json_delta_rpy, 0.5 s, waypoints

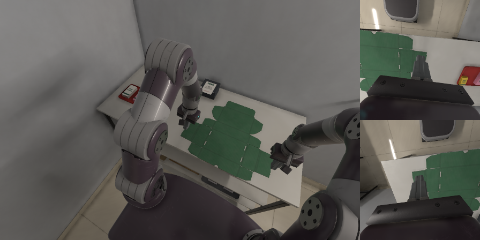R 400 -207 188, -7 -3 -100, -7 100 -3, 0. L 397 212 192, -8 4 -100, 7 100 3, 0. Base. Head 29 54. Camera 6 35 844, 51 28 -81, 48 -88 0

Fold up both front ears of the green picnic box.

{"right": {"position": {"x": 0.0, "y": 0.7, "z": -123.0}}, "left": {"position": {"x": -0.3, "y": 0.1, "z": -123.0}}, "head": {"pan": 0.0, "tilt": 0.1}}
